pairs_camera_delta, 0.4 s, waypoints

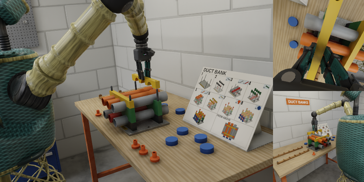R 43 -82 1407, 10 96 26, -90 20 -39, 24. Base. Camera 526, -10 -96 -25

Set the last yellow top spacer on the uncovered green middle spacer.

position x=+4 y=+40 z=+10 grip=-8 | base forward=+0 left=+0 turn_left=+0.0
